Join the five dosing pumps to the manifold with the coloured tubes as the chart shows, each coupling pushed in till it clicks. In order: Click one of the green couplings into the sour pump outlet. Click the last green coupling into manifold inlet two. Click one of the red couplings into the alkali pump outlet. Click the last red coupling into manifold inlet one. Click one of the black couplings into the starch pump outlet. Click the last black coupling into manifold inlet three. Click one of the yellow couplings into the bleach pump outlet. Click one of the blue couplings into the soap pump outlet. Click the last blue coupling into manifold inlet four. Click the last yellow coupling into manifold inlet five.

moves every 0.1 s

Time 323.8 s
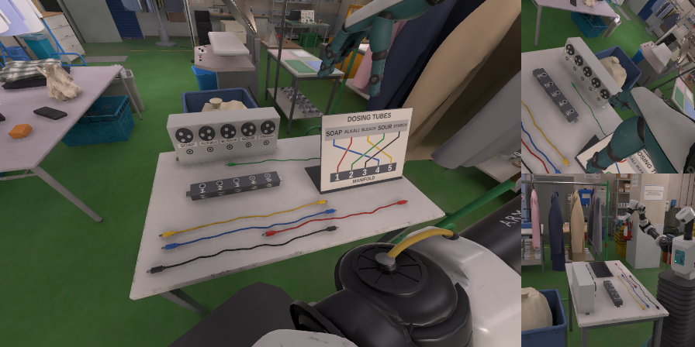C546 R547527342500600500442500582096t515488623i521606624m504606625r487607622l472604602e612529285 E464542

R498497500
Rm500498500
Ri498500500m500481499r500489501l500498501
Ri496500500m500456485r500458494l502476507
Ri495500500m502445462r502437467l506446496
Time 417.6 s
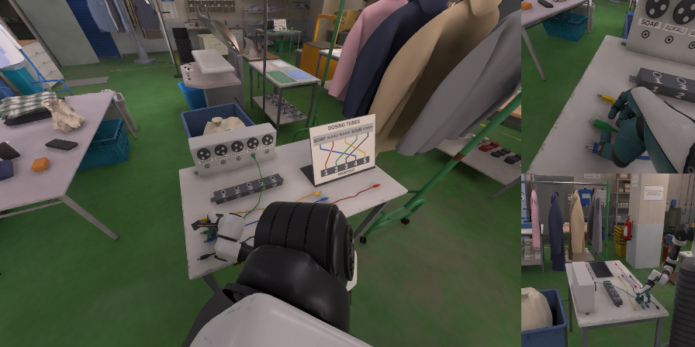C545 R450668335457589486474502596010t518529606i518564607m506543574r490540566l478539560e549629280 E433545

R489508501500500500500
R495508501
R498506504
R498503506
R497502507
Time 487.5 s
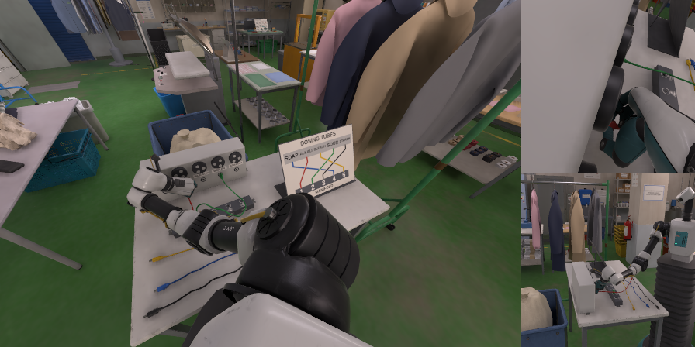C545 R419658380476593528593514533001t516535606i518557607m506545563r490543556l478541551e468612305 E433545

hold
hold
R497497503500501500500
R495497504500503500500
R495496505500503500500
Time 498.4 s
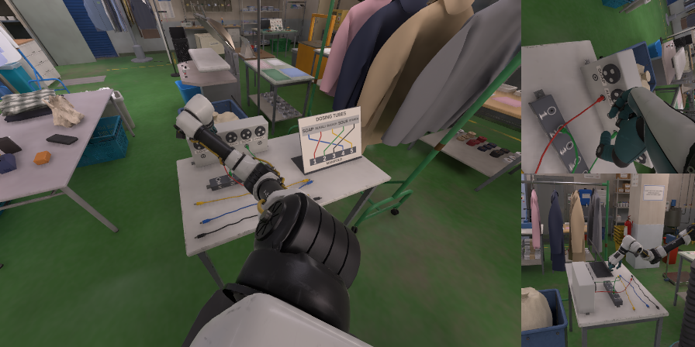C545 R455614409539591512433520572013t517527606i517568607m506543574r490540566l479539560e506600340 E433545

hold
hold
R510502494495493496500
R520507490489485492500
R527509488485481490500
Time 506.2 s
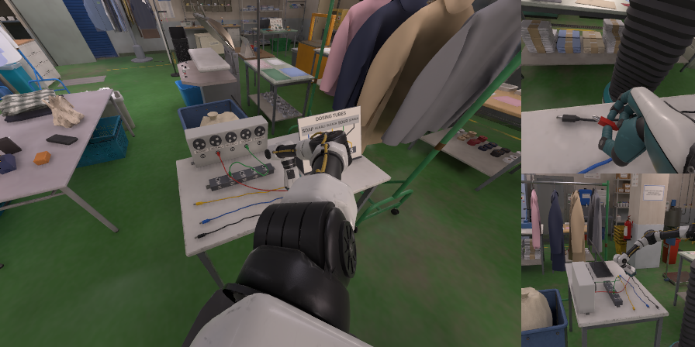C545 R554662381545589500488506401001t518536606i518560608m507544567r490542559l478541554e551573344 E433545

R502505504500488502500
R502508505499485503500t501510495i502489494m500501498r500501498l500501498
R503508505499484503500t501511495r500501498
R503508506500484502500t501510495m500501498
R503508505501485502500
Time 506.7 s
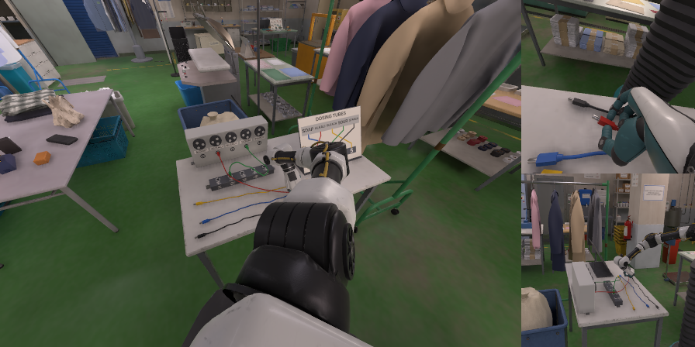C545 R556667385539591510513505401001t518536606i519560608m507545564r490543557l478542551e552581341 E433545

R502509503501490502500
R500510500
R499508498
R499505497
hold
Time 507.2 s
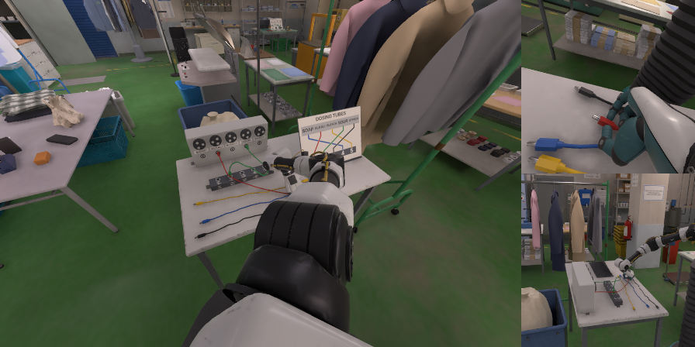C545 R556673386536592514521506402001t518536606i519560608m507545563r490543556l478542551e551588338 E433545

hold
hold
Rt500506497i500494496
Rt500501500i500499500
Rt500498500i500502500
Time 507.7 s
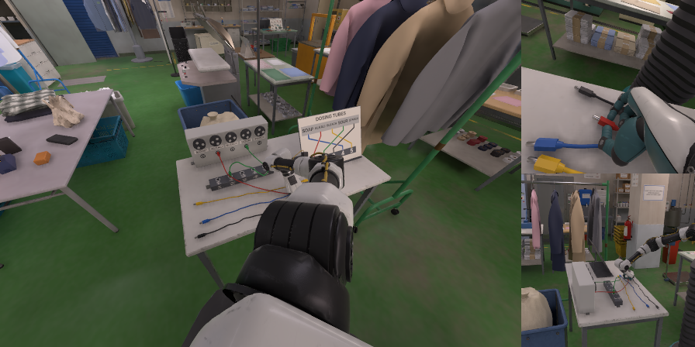C545 R556673386537592514521506402002t518536606i518561608m507545563r490543556l478542551e551588338 E433545

Rt500495501i500504500
Rt500492501i500507499m500499502r500499502l500499501
Rt499492502i499506500m500499506l501498503
Rt499495501i499503500m500498507r500498506l501498506
Rt499498499m500499507l500500504
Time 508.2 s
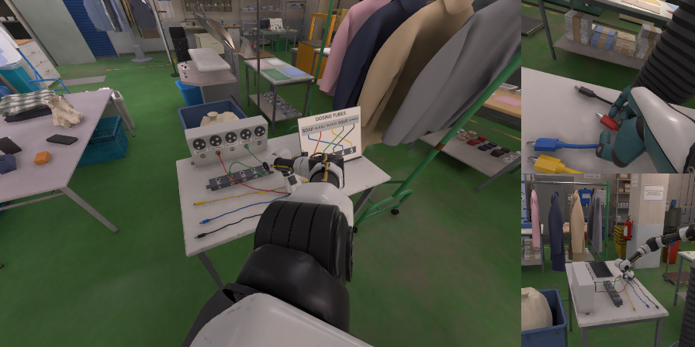C545 R556673386537592514521506403013t517527608i517568608m507543569r490541561l479540556e551588338 E433545

Rm500500505r500500504l500500502
Rm500501504r500500502l500500502
Rr500500502
Rr500500502
R499496499r500500502l501500501
R499494498
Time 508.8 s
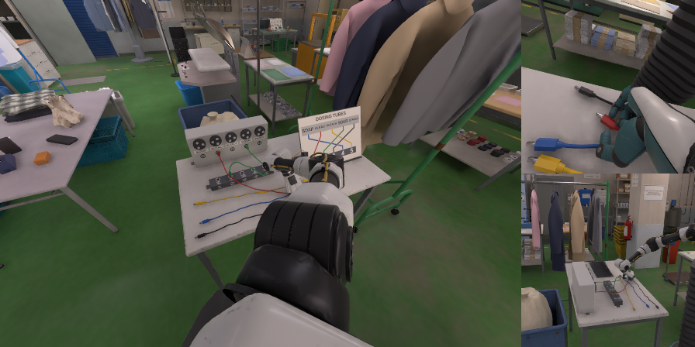C545 R556673386537592514521506403014t517527606i517568608m507544574r490541565l478540558e551588338 E433545

R499493498r500499501
R500494498l500499501
hold
hold
hold
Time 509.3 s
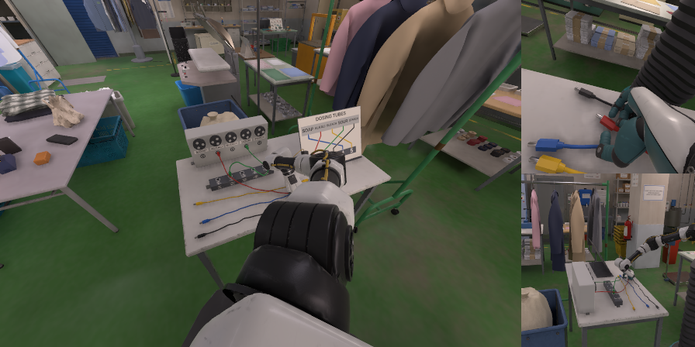C545 R556672386537592514521506403014t517527606i517568608m507544574r490540566l478539560e552586339 E433545

R499500498500506496500
R498504497501510492500
R497506496501508494500
R498503497
R499500498500500499500
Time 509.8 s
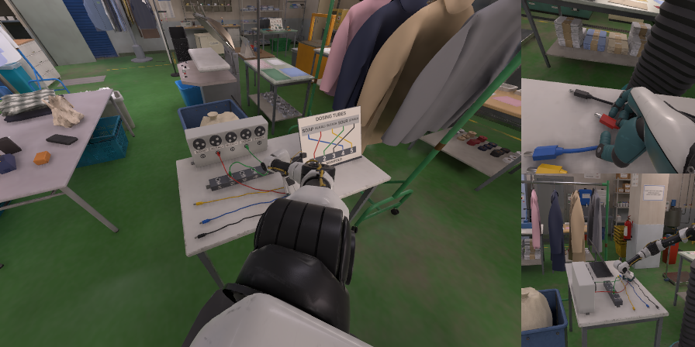C545 R556674386545589510512506401014t517527606i517568608m507544574r490540566l478539560e546595337 E433545

hold
hold
Rm499500500
Rt500505500i500495500
hold
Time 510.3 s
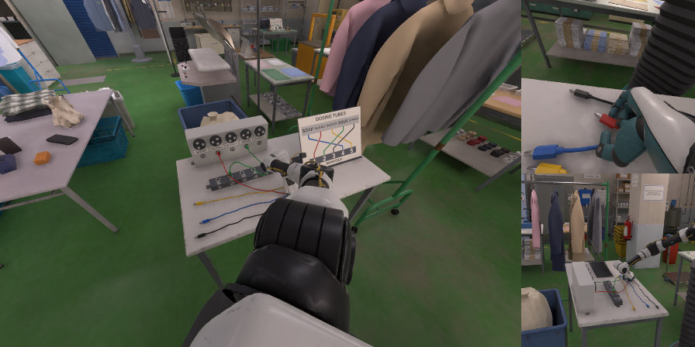C545 R556674386545589510512505401011t517529606i517565608m506544574r490540566l478539560e545596337 E433545

Ri500495500
Ri501495500
Ri501495500
Rt500502500i501495500
Rt500503500i500495500
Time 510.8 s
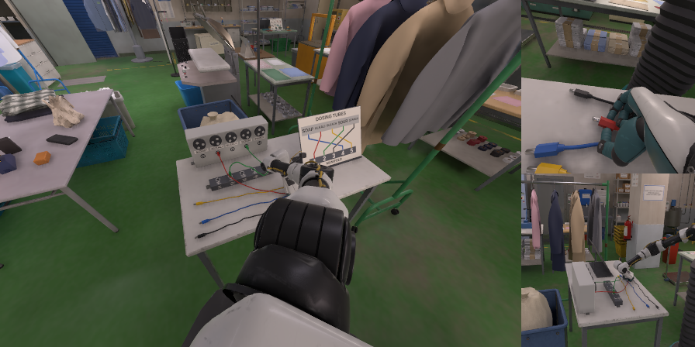C545 R556674386545589510512505401004t517532607i519559608m506544574r490540566l478539560e545596337 E433545

Rt500503500i499500500
Rt500503498i500495498
Rt502513493i503487492m501500498r500501498l501501498
Rt503520487i505480486m501500497r500500497
Rt503521487i504480486r500500497l501500497
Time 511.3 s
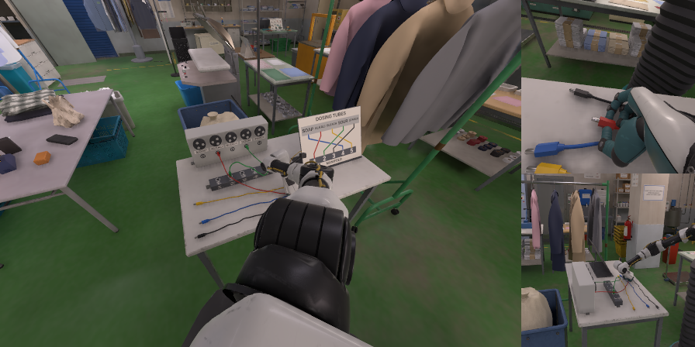C545 R556674386545589510512505401001t518535606i520557607m507544571r490540564l479540558e545596337 E433545

Rt502517491i501484490m500500497r500500497l501500497
R500493498t501512494i502488494m500500497r500500497
R500488498t501510495i502490495m500500497r500500497l500500498
R500482498i502489495m500500497r500500497l500500498
R500478498m500500497l500500498
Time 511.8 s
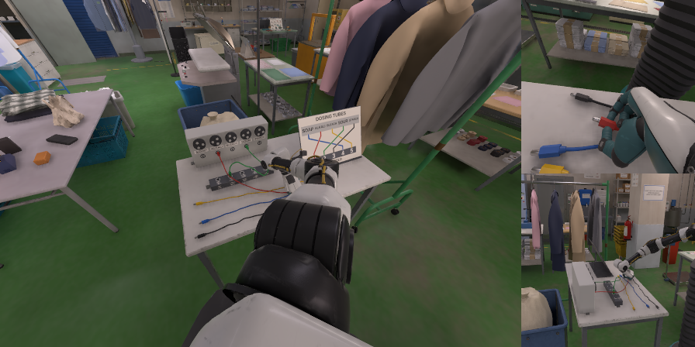C545 R556670386545589510512505401001t517534606i518557608m507544567r490540560l479540554e548591338 E433545

R500473499t501512494i502488493m500500497r500501497l500501498
R499472498t502514492i503486491m500500497l500501498
R499480498t502516491i503484490m500501498
R499490497t503519489i501482488m500501498r500501499l500501499
Rt503518490i503483489l500501499
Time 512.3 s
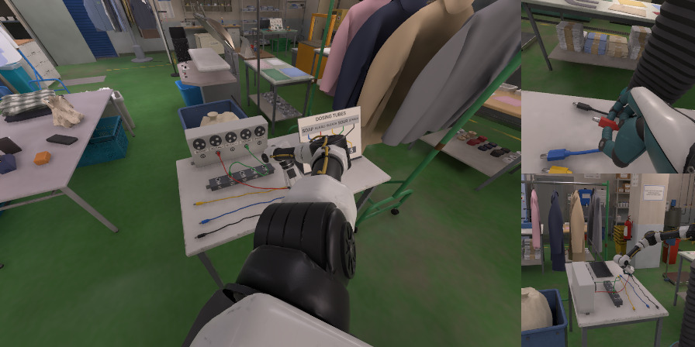C545 R556662386545589510512505401001t517534606i519557608m507545563r490541557l478541551e552576343 E433545

Rt502514493i503487493m500501498r500501498
Rt502510495i502490495l500501499
Rr499501499
Rm500500501r499502500
hold
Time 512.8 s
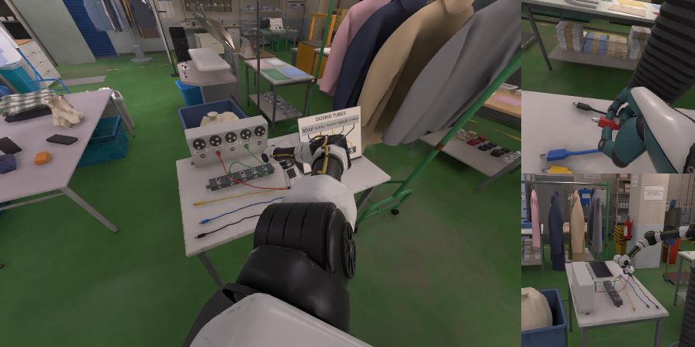C545 R556662386545589510512505401002t518534606i520557608m507545562r490543556l478542550e552575343 E433545

R499497498501500499500
R492496496507501493500
R485495494514502485500
R480493492519503482500
R477492491521503484500
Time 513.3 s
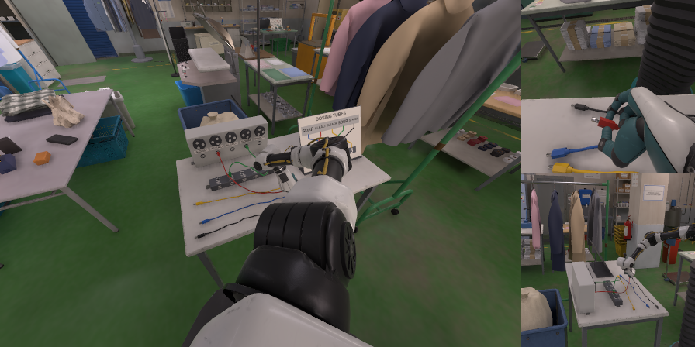C545 R550660385562574526512523404002t518534606i520557608m507545563r490544556l478542550e552577342 E433545

R478491491523502487500
R478491491525502489500
R479490490526502491500
R479489490527502494500
R481489489527501496500
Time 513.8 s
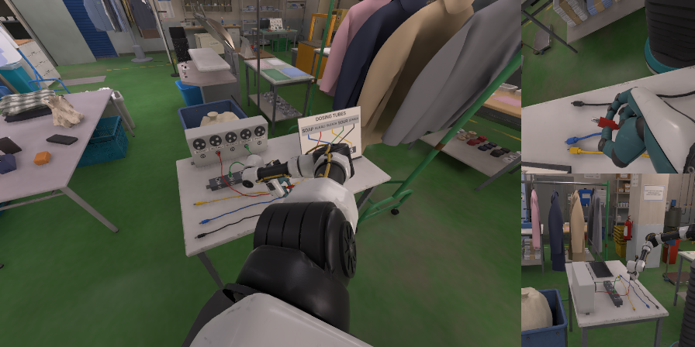C545 R539654382574544551516562423002t518534606i521557608m507545563r490544556l478542550e554580340 E433545

R481489489527500498500
R482489489526500501500t502512494i500488493
R482487489526500504500t503515492i501486491
R482486489526499506500t503517491i502484490
R481487489526499508500t503519489i503482488
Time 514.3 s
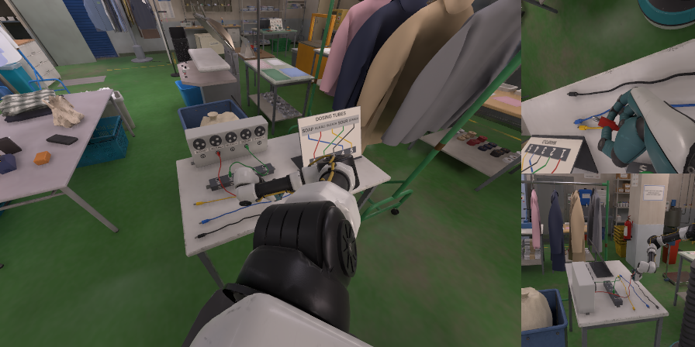C545 R530648377572519566511591461002t518534606i518557608m507545563r490544556l478542550e558586335 E433545

R480487490525499510500t503521487i505481487
R480487490524499512500t503523485i505479485
R478488491522499515500
R476490493521498517500
R473492496519497518500
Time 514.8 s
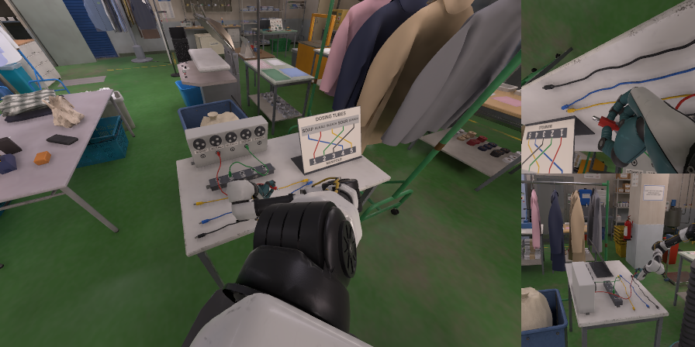C545 R518642373568509573485599501001t518535606i518557608m507545563r490544556l478542550e561598325 E433545

R470495498517497520500
R467498501516496521500
R463501504515495522500
R460503507513495523500
R458504509512495523500
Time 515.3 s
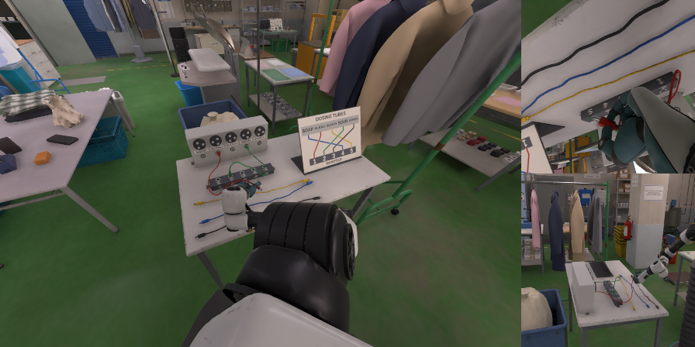C545 R499642376558514580447581524001t518535606i518557608m507545563r490544556l478542550e557613312 E433545

R456505511512495523500
R453505513512495524500
R452505517511496525500
R453504520510497525500
R452502526508499526500
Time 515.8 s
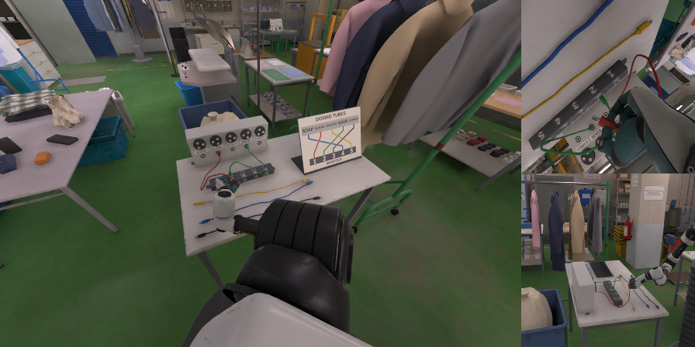C545 R475645385546520586417544534001t518535606i518557608m507545563r490544556l478542550e544625304 E433545

R453500531506501526500
R456499536504502526500
R460498537502502525500
R466499534500501522500
R474500529499501518500
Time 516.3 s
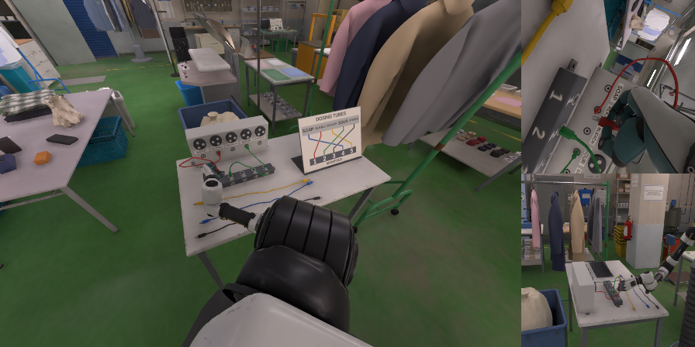C545 R454646403538535586408504539001t518535606i518557608m507545563r490544556l478542550e525627310 E433545

R486506517499500511500
R495512507
R500510501t502522486
Rt502518490i504482489m500500499r500500499
Rt501514493i503486492m500500498l500500499
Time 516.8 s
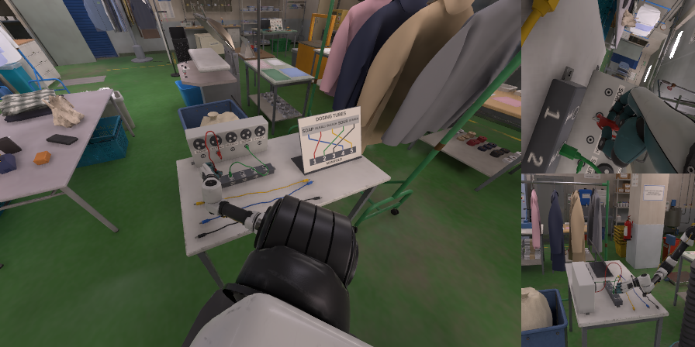C545 R451650406536537586408498539001t518535606i518557608m507545562r490543555l478542550e521626311 E433545

Rt501511495i503488494m500500499
Rt501511494l501500500
Rt501512494m500500501
hold
R501499500
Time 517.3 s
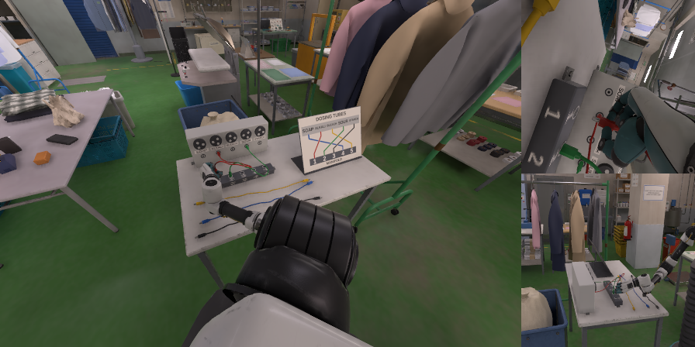C545 R451650406536538586408498539002t518534606i518557609m507545562r490543555l478542550e521626311 E433545

hold
hold
hold
hold
R499503499499500500500
R499509498498500499500
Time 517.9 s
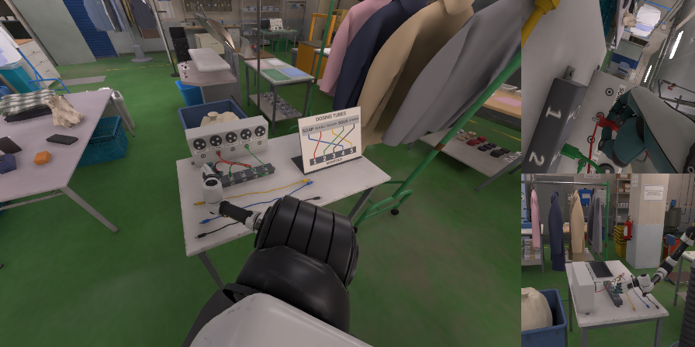C545 R452651407536538585408499539002t518534606i518557609m507545562r490543555l478542550e521626311 E433545

R500510498
R500509498
R500507499
R500506499
R500506499
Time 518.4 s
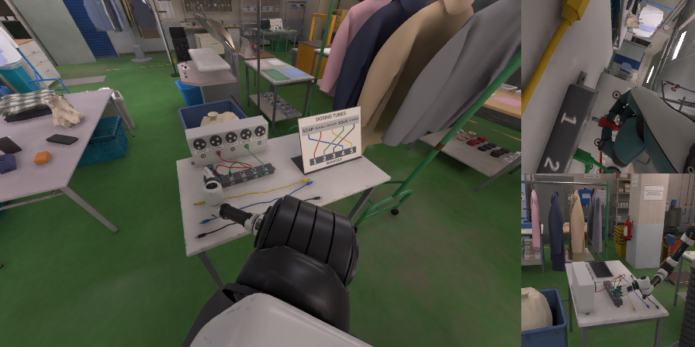C545 R452656406536539585408500539002t518534606i518557609m507545562r490543555l478542550e520627310 E433545

R500505499
R500504499
R501502499
R501501499t502513494i503487492r500500501l500500501
R501501499t502515492i503485490
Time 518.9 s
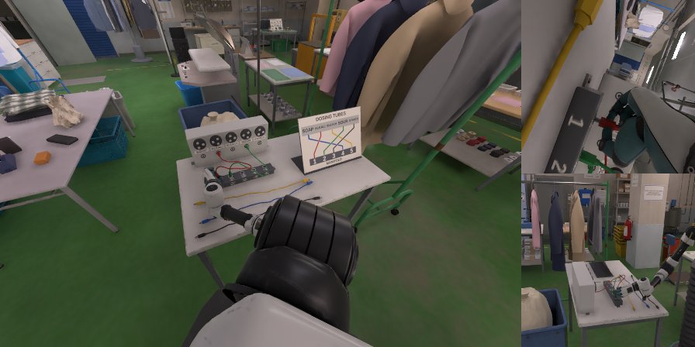C545 R452658406536539585408500539002t517534606i518557609m507545562r490543555l478542550e519627310 E433545

Rt503517490i504483488
Rt503520489i504481487
Rt504523486i505479485
R502502498501501501500t504524485i505478484
R503504498501500502500
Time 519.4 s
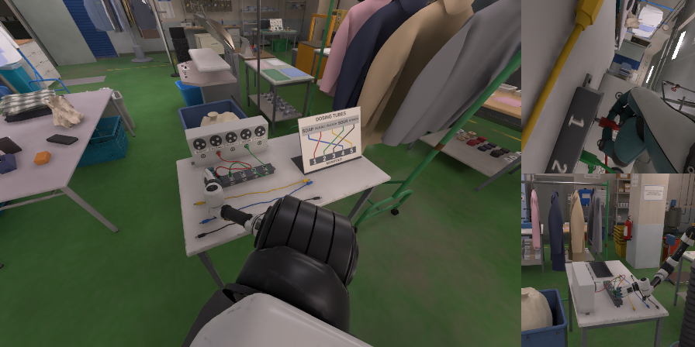C545 R452658406536538585408499539001t517535606i518557608m507545562r490543556l478542551e520627310 E433545

R503506498501500503500t504523485
R503507498
R503506498501500502500
R503506497
R503506498
